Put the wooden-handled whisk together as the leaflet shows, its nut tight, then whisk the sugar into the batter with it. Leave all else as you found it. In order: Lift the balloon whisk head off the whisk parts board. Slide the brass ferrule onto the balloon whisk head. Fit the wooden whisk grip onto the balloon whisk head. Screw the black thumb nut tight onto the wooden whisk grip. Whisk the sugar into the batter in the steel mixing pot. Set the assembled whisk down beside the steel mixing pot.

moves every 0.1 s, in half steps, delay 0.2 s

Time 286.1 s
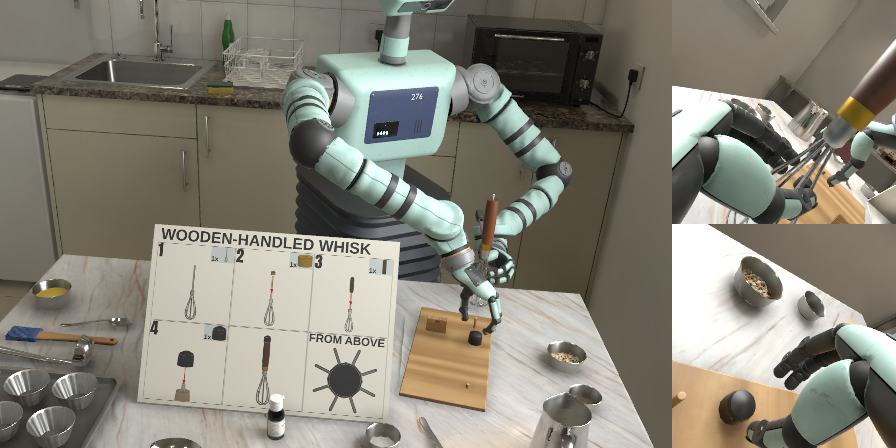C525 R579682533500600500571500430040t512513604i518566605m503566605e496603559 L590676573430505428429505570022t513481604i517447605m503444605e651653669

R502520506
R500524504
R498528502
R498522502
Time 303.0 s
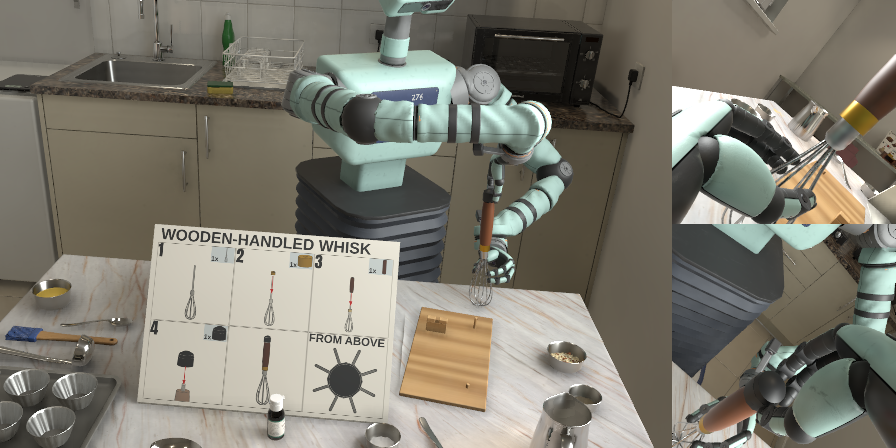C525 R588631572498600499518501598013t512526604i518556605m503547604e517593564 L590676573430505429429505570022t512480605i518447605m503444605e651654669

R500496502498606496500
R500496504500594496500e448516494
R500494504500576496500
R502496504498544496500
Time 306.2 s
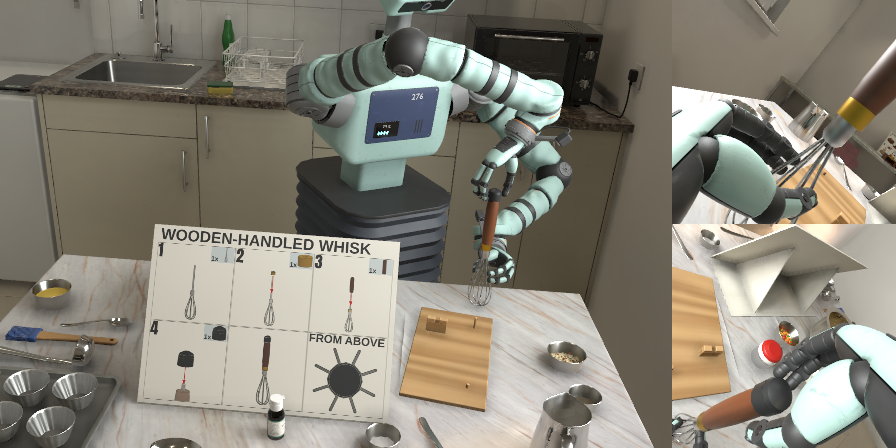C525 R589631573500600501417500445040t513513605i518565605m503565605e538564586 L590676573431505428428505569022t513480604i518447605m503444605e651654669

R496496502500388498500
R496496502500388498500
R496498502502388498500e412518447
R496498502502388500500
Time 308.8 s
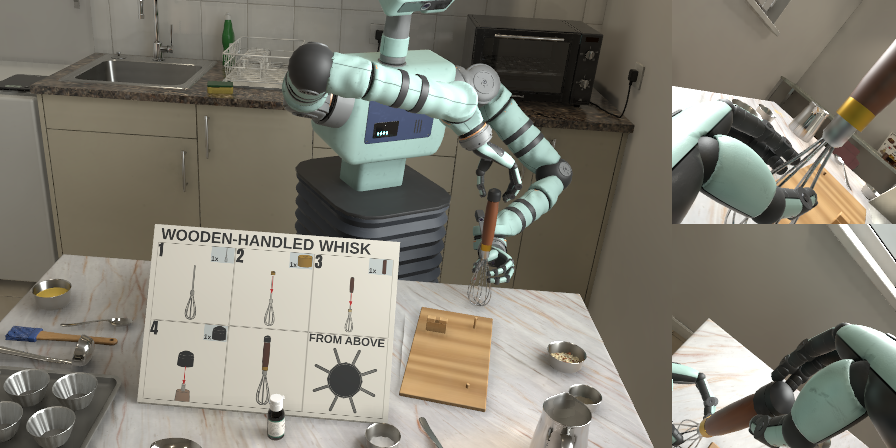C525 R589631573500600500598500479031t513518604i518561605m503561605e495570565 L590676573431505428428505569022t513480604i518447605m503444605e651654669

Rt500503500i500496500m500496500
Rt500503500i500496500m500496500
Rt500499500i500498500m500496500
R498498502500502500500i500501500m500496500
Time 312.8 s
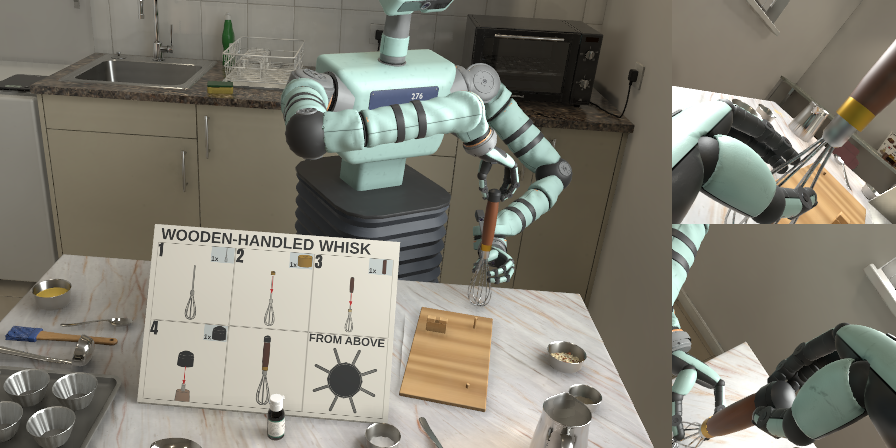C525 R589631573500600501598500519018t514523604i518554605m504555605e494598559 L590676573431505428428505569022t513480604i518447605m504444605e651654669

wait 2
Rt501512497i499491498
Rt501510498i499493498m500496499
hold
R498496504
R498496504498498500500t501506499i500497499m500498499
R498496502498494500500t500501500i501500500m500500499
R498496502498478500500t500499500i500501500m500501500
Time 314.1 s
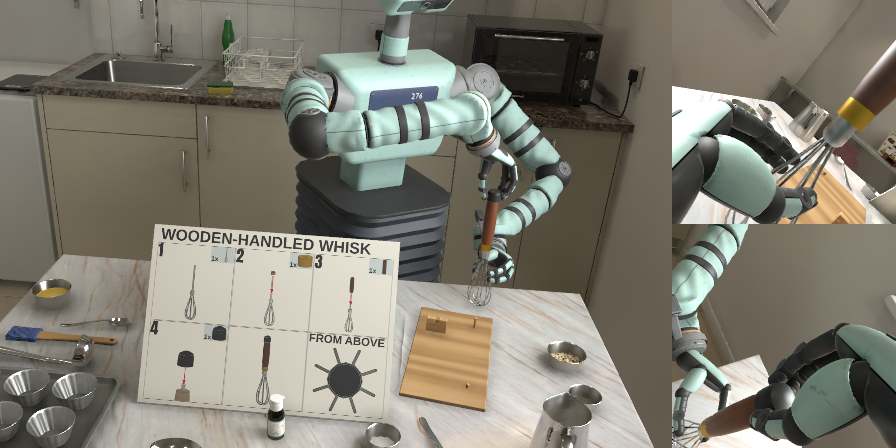C525 R588631573500600500590501544023t514521605i518556605m503556605e496599559 L590676573431505428428505569022t513480604i518447605m504444605e651654669

R500496502500384500500t499495500i500506500
R500496502500386500500t499497500m500504500
R500496502500386500500
R498496504500386500500
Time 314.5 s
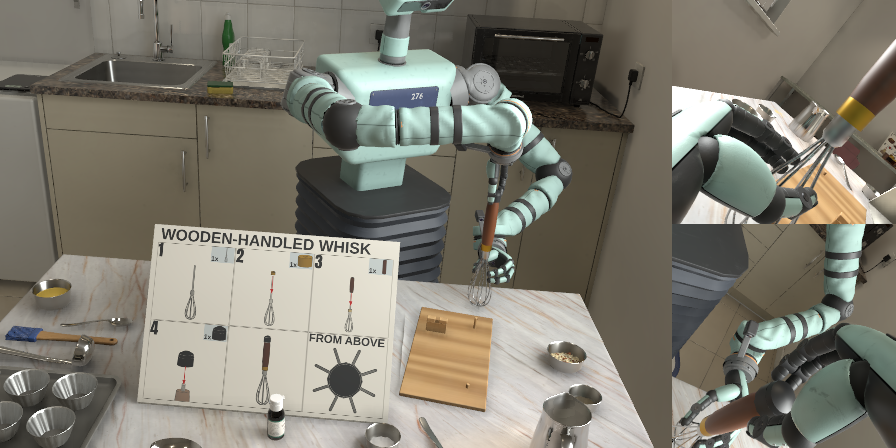C525 R588631572500600500526500596035t514515605i518563606m503563605e511594562 L590676572431505428428505569022t513480604i518447605m504444605e651654669

R498496504498386502500
R498496502496386502500
R498494502496386500500
R496496502496386500500
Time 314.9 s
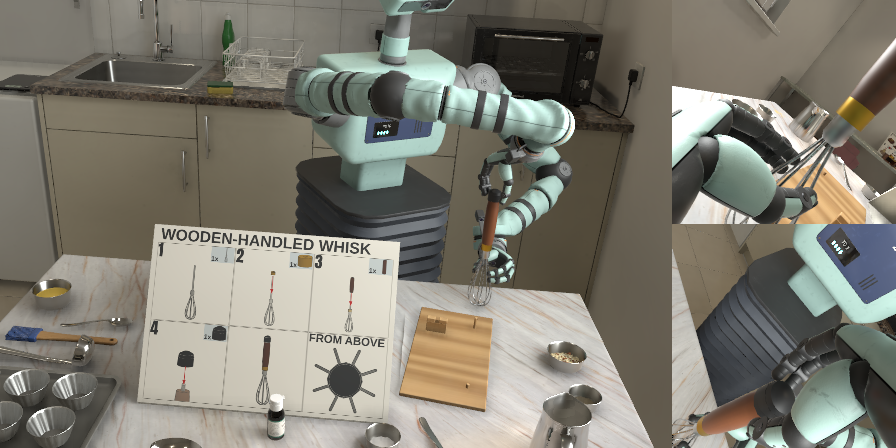C525 R589631573500600501443500582036t513515605i518563606m503563605e533583574 L590676573431505428428505569022t513480604i518447605m504444605e651654669

R494498500496384502500
R494498500498384502500
R496496500498386502500
R496496500498386500500e472462495
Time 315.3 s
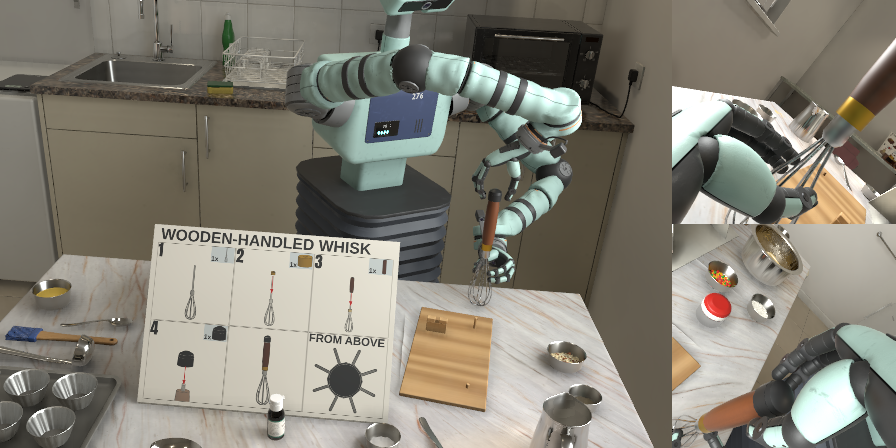C525 R589631573500600501400500508036t513515605i518563606m503563605e543572586 L590676573431505428428505569022t513480604i518447605m504444605e651654669

R496496502498386500500
R498496502498386500500
R498496500500388500500
R496498502500388500500
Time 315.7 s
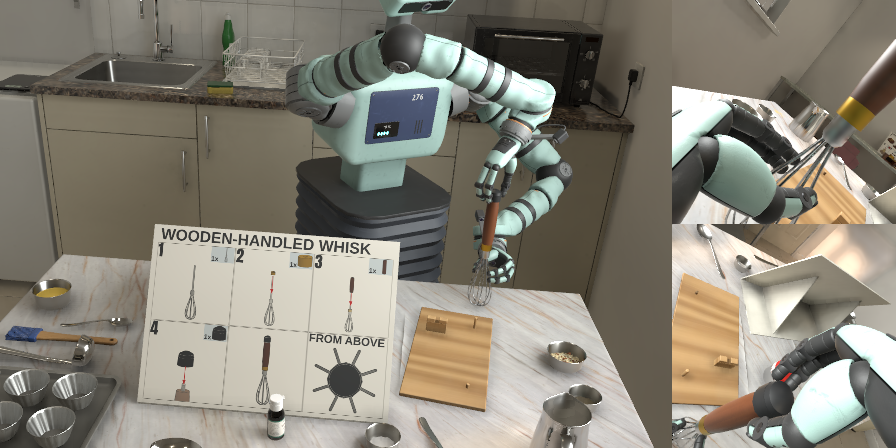C525 R589631572499600500431499428036t513515605i518563606m503563605e537563586 L590676573431505428428505569022t513480604i518447605m504444605e651654669

R498496502500388498500e421496454
R496496502502388500500
R496498500502388500500
R496498500502388500500
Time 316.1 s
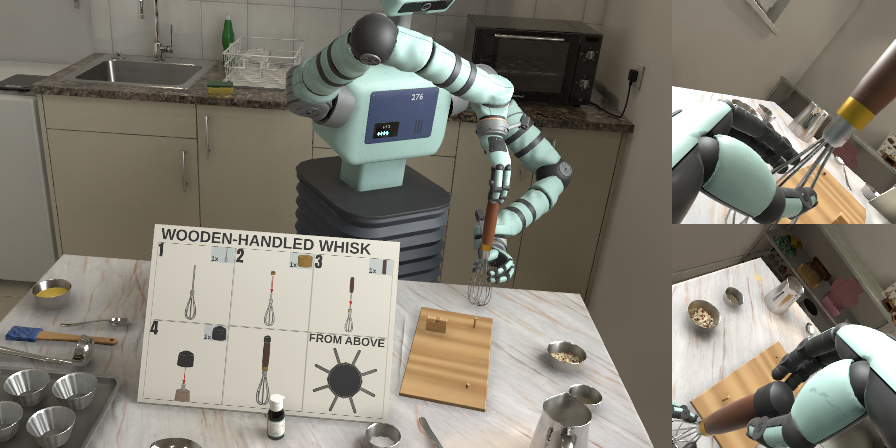C525 R589631573499600499511499401036t513515605i518563606m503563605e522558579 L590676573431505428428505569022t513480604i518447605m504444605e651654669

R496498500502388500500
R496498500502396498500
R496498498502410498500
R498496498502438498500
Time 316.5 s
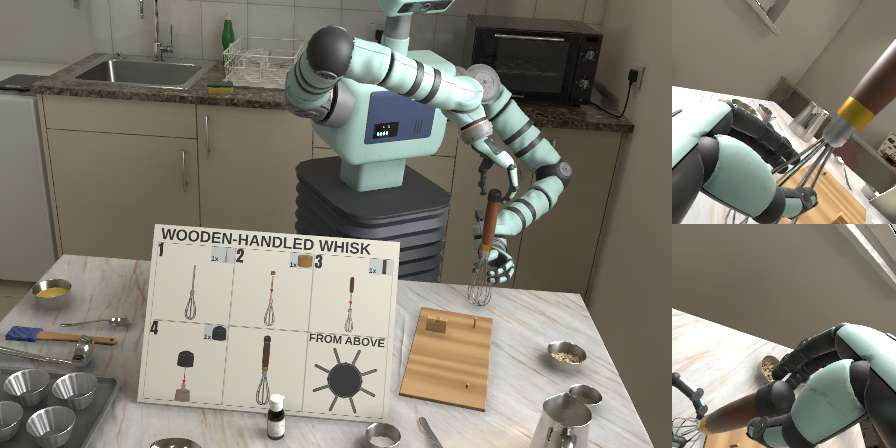C525 R589631573499600499583500445036t513515605i518563606m503563605e503563569 L590676573431505428428505569022t513480604i518447605m504444605e651654669

R500496498502472498500
hold
hold
hold
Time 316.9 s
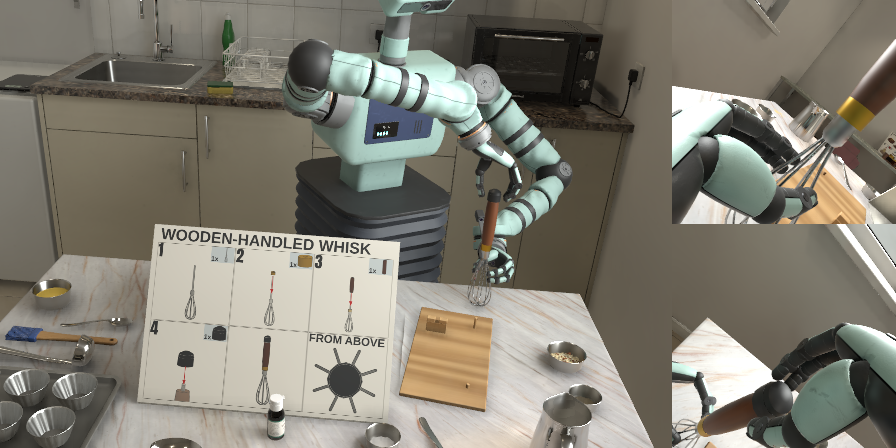C525 R589631573500600499598499480036t513515605i518563606m503563605e495569566 L590676573431505428428505569022t513480604i518447605m504444605e651654669

hold
hold
R498500502
hold
hold
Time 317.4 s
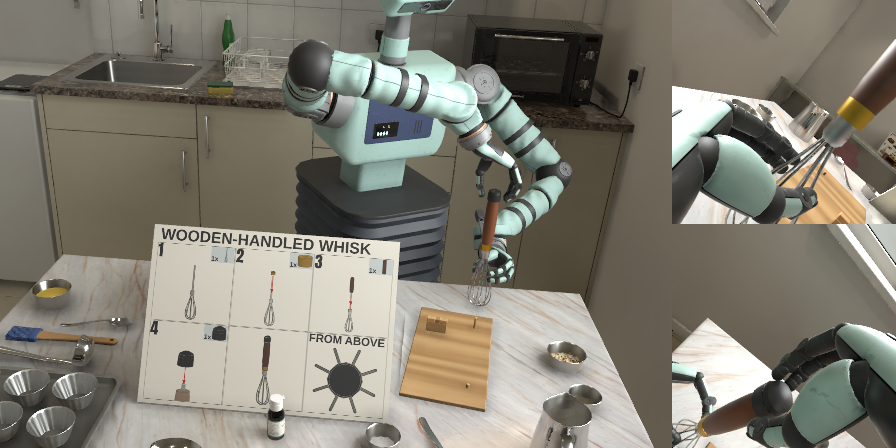C525 R589631573500600499598499480036t513515605i518563606m503563605e495569566 L590676573431505428428505569022t513480604i518447605m504444605e651654669

R498498502500500502500
hold
Rt499504500i500497500m500497500
R498498502502500500500t499506500i500494500m500495500
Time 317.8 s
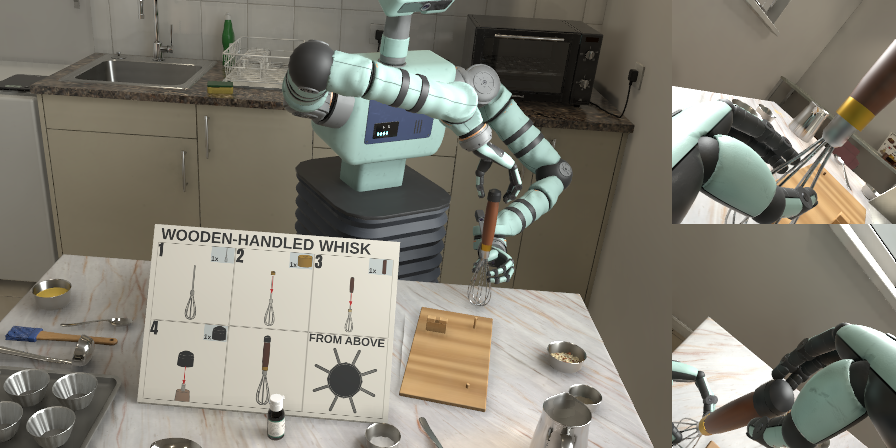C525 R589631573500600499598500480036t513515605i518563606m503563605e495569566 L590676573431505428428505569022t513480604i518447605m504444605e651654669

R498498504t500506500
Rt500505500i500494500m500495500
Rt500505500i500494500m500495500
Rt500504500i500494500m500495500
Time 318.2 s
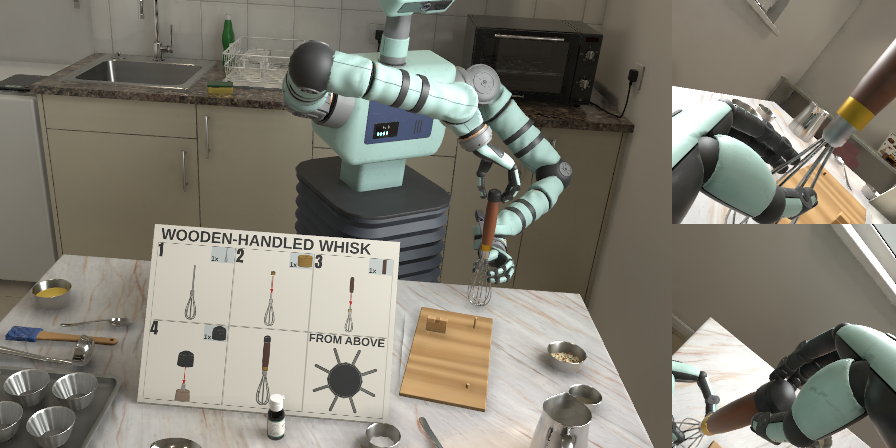C525 R589631573499600500598501480026t513520605i518558606m503559605e495569565 L590676573431505428428505569022t513480604i518447605m504444605e651654669

Rt500499500i500499500m500495500
Rt500502499i499498499m500499500
R498496502500504500500t501509498i499493498m500499499
R498496502500520498500t501516496i499490497m500498499
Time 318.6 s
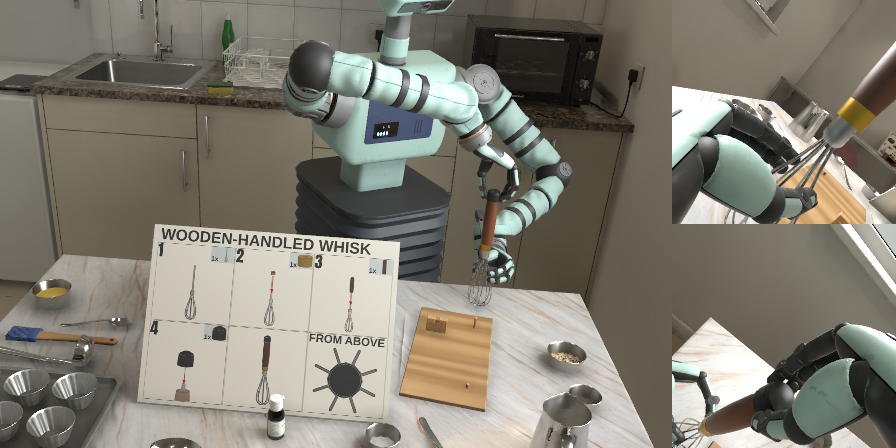C525 R589631573499600500598501480022t513520605i518555606m503554606e495569566 L590676573431505428428505569022t513480604i518447605m504444605e651654669

R500498502500544500500t501514497
R500498502500572502500m500497499
R500496502500596500500t503514496i500489497m500496498
R502496502498608500500t504516495m500495498
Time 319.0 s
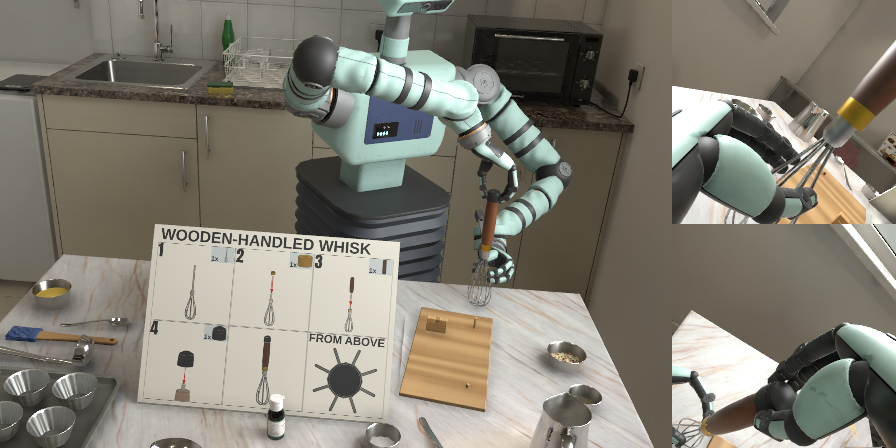C525 R589631573499600501590501457020t511522604i518554606m503555605e497567567 L590676573431505428428505569022t513480604i518447605m504444605e651654669

R502496500498610502500t504517495i499488496
R500496500498608502500
R498498500498608502500
R496498502498610502500
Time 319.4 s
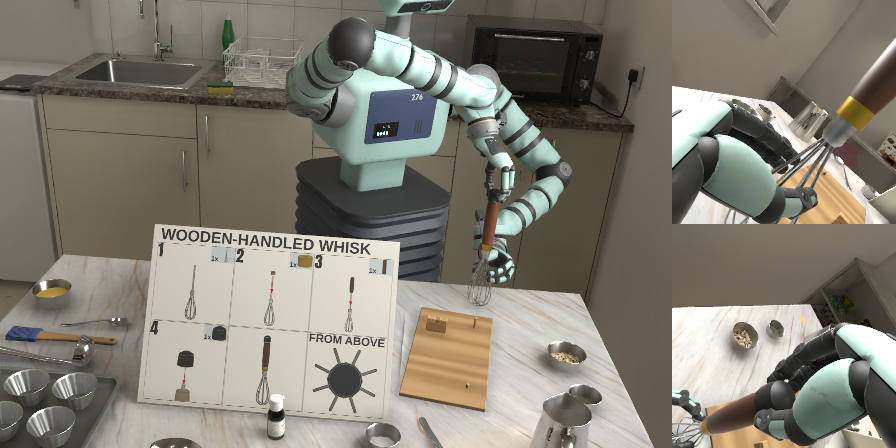C525 R589631573500600502531502405019t511523604i518554606m503554605e512559574 L590676573431505428428505569022t513480604i518447605m504444605e651654669

R496496502498610502500
R496496502498608502500
R496498502500608502500
R496498502500608502500e555542520
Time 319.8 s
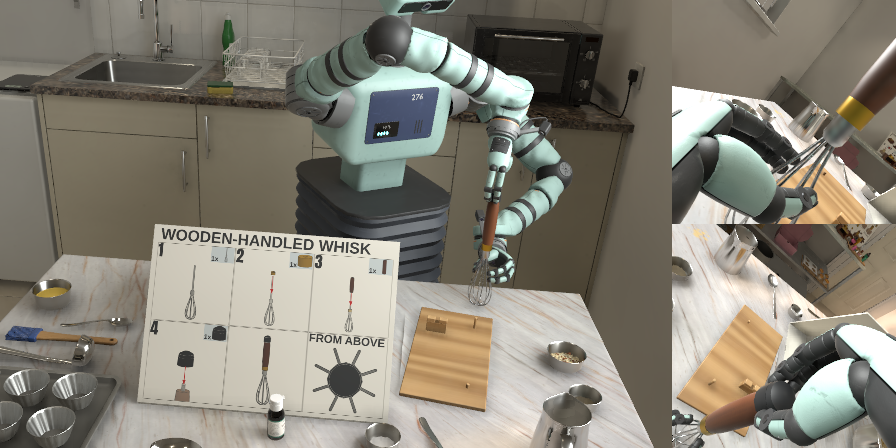C525 R589631572500600501451501413019t511523604i518554606m503554605e530559583 L590676573431505428428505569022t513480604i518447605m504444605e651654669

R496498502498608500500
R496498502498606500500
R494498502500606500500
R494496502500606500500
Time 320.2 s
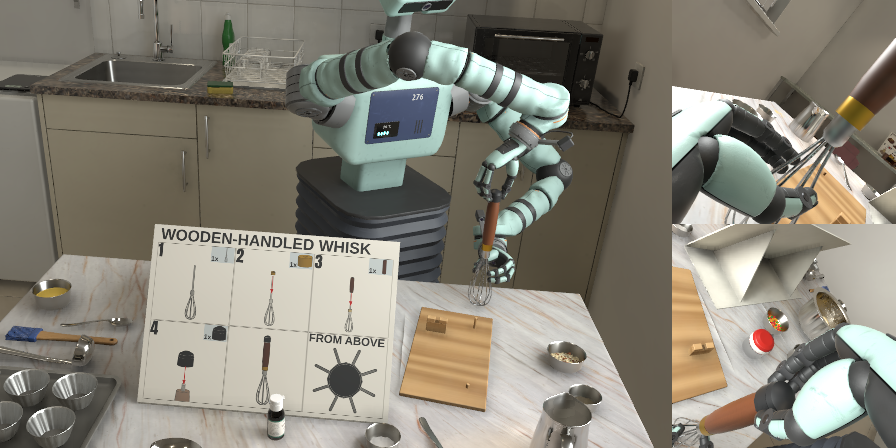C525 R589631572500600500402500479019t511523604i518554606m503554605e541566588 L590676573431505428428505569022t513480604i518447605m504444605e651654669

R494498502500606500500
R494498504500606500500
R492498504500606500500e448548434
R492498502502606500500
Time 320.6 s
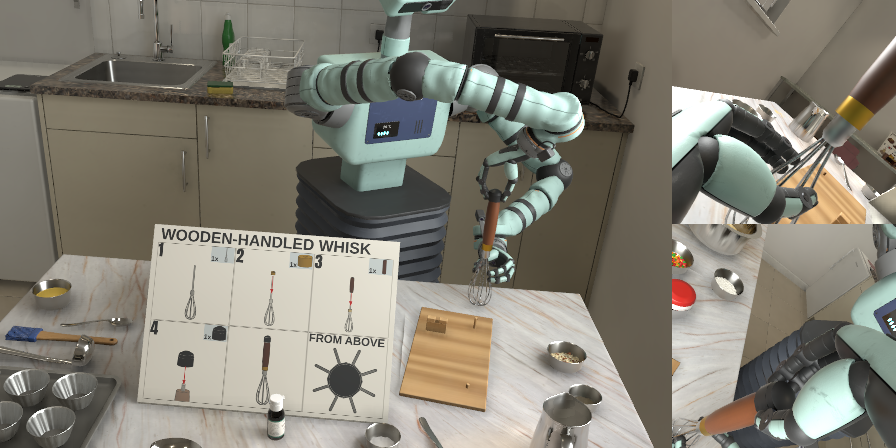C525 R589631572500600500418500558019t511523604i518554606m503554605e542575584 L590676573431505428428505569022t513480604i518447605m504444605e651654669

R494498502500608498500
R496498504500608498500
R496496504500608498500
R498496504500608498500
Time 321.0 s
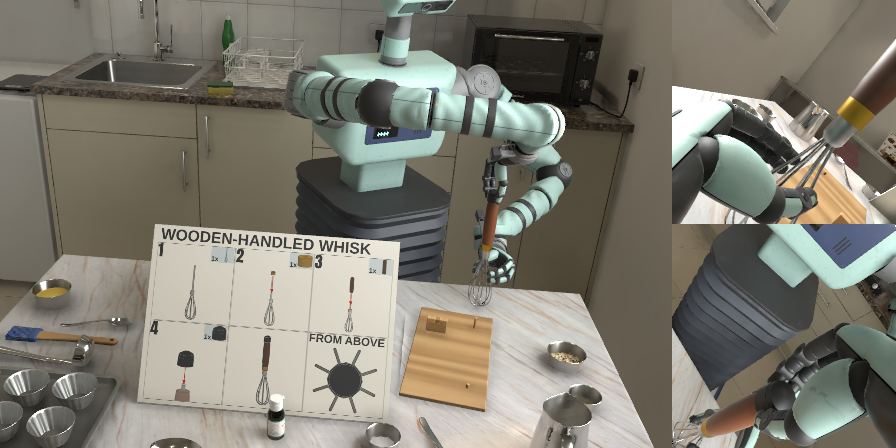C525 R588632572499600499487501599019t511523604i518554606m503554605e527586569 L590676573431505428428505569022t513480604i518447605m504444605e651654669

R498496504500608498500t505517495i499487496
R500496504498608496500e413530481
R500498504498606496500
R500496504500594496500
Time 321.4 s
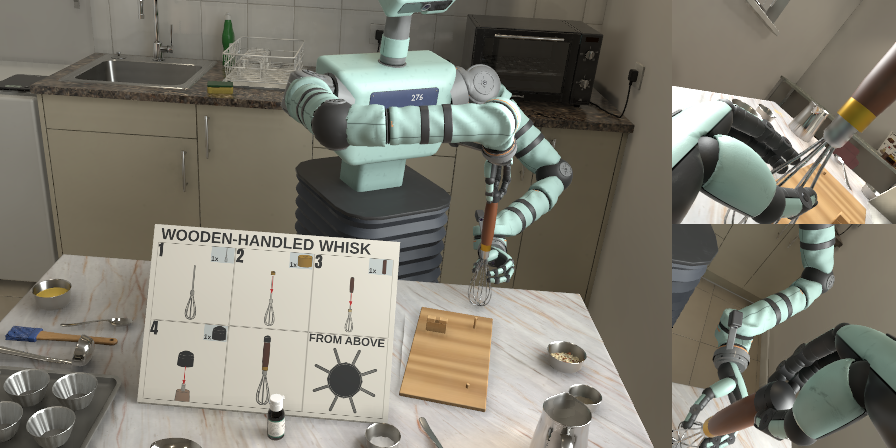C525 R588632573497600500565502576019t512523604i518554606m503554605e506594561 L590676573431505428428505569022t513480604i518447605m504444605e651654669

R500496504498576496500
R502496504498544496500
R502496504500514498500
R500496502
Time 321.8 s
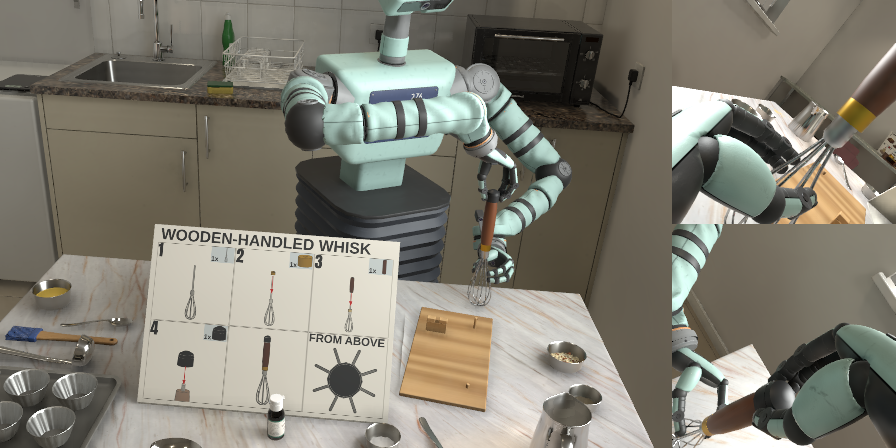C525 R588631573499600500598501522019t513523604i517554606m503553605e494594559 L590676573431505428428505569022t513480604i518447605m504444605e651654669

hold
hold
Rt502517495
hold
R498496504
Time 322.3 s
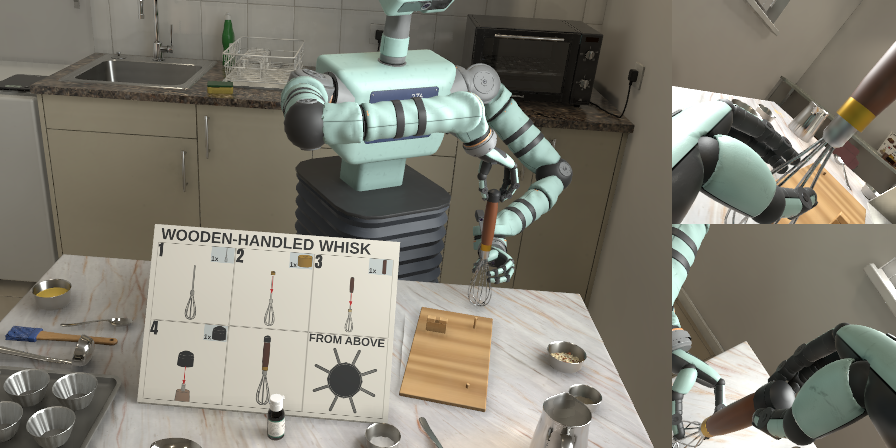C525 R588631573500600501598500519019t513523604i517554606m503553605e494594559 L590676573431505428428505569022t513480604i518447605m504444605e651654669

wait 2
R500496502500496500500t501513497i500490497m501497499
R500496502498488500500t500504499i500497499m500499500
R498496502498466500500t500499500i500501500m500501500
R498496500500440500500t500499500i500501500m500501500
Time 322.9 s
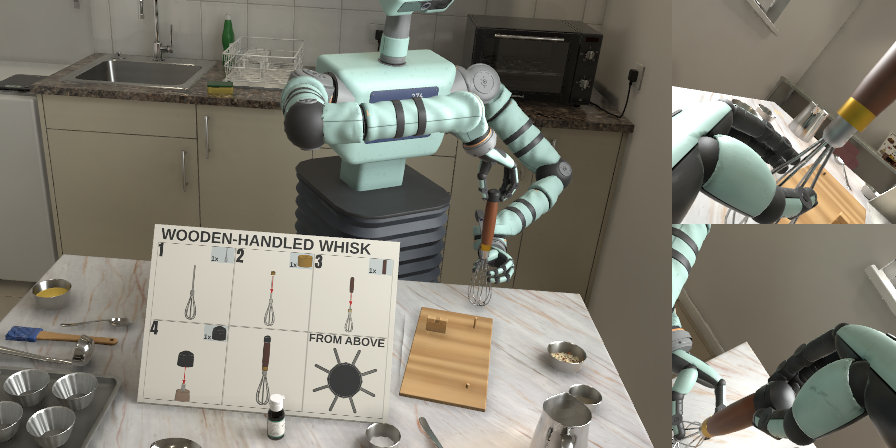C525 R588631573500600501598500521019t513523605i517554606m503554605e494594559 L590676573431505428428505569022t513480604i518447605m504444605e651654669

R498496500500414500500t500498500i500502500m500502500
R498496500500394500500t500498500i500502500m500503500
R500498500500386500500t499495500i500507500m500506500
R500498502500386500500t499494500m500507500
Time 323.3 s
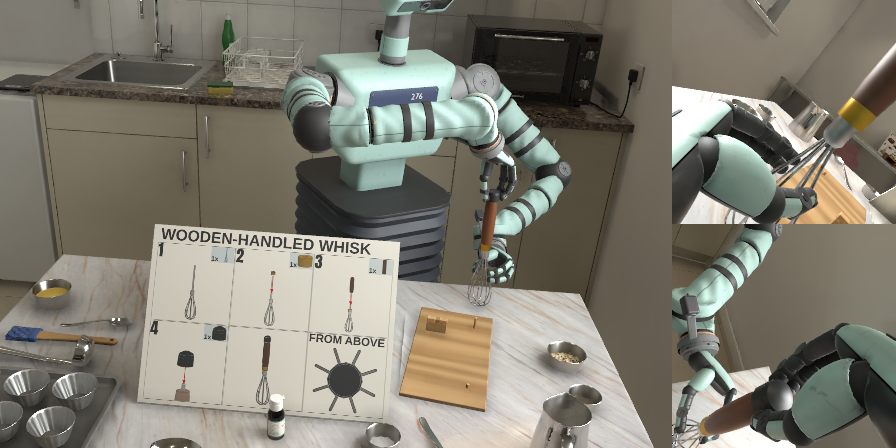C525 R588631573499600500580501560023t513520605i518557606m503555605e499595560 L590676573431505428428505569022t513480604i518447605m504444605e651654669

R500496502500386500500t500497500i500504499
R498496502500384500500
R498496504498386500500
R498496504496386500500
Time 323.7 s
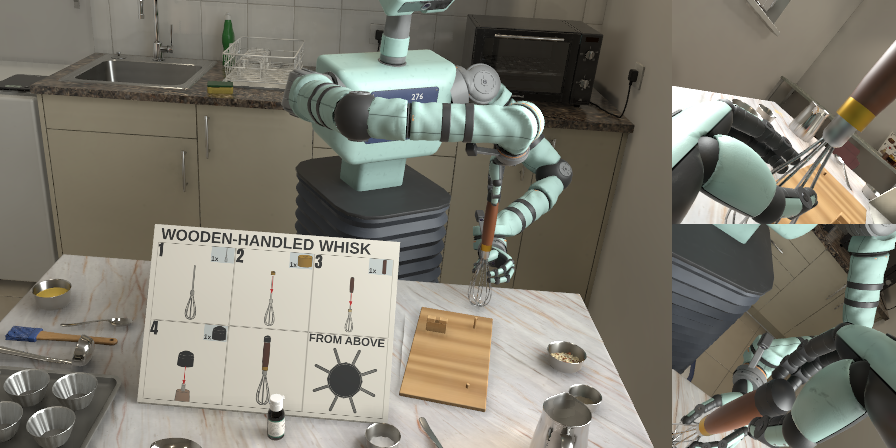C525 R588631572501600501505499600035t513515605i518563606m503562605e520589565 L590676573431505428428505569022t513480604i518447605m504444605e651654669

R498496502496386502500
R498496502496386502500
R496496502496386500500
R494496500496386500500
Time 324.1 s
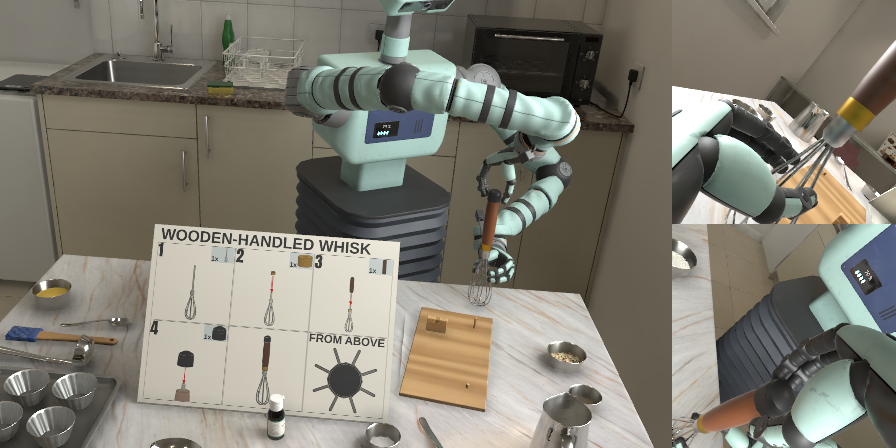C525 R589631573501600501426500568035t513516605i518563605m503563605e539578580 L590676573431505428428505569022t513480604i518447605m504444605e651654669

R494496498496384502500
R496496498498384502500
R498496500498386500500e464464489
R498496502498388498500
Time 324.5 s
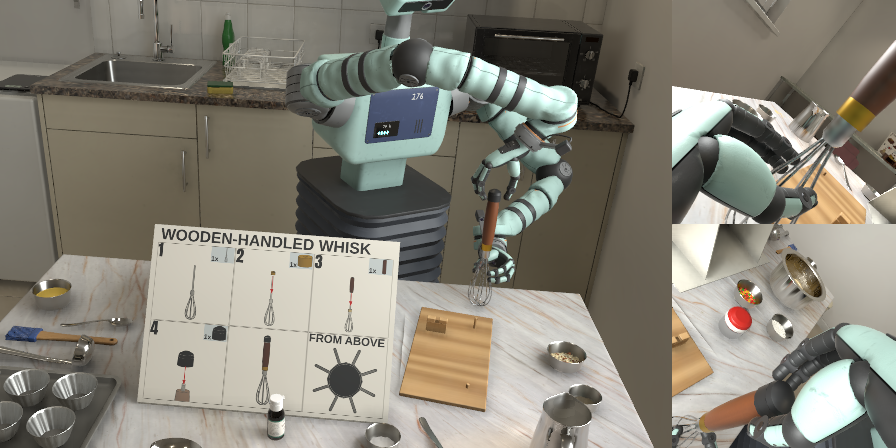C525 R589631572500600500401500486035t513516605i518563605m503563605e543568588 L590676573431505428428505569022t513480604i518447605m504444605e651654669

R496496502500388498500
R496496502500388500500
R498498502500388500500
R498498502500388500500 Lt503485496m500506498
